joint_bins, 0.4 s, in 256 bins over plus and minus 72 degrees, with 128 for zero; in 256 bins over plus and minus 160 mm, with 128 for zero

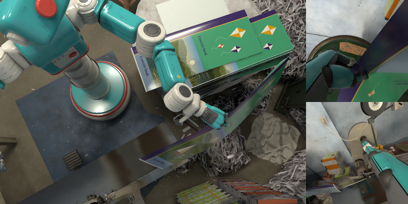R joints 128 72 -52 120 -90 89 -55, 293 -176 1240, 59 74 -32, 74 -66 -14, 20, tips 37 69 49, 17 94 64, 3 102 67, -12 97 63, -27 82 56. L joints 97 28 -69 53 21 -62 30, 565 249 1062, 39 51 -77, -88 -5 -48, 0, tips 10 -24 83, 17 -32 83, 4 -34 84, -6 -28 37, -14 -28 33. Torso joints 312. Camera 489 52 1814, -12 10 -99, 61 79 0

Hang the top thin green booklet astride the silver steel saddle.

128 128 128 128 128 128 128 77 128 128 128 128 128 128 128 128 128 128 128 128 128 128 128 126 129 127 131 125 126 130 0 128 128 128 128 128 128 128 128 128 128 128 128 128 128 128 128
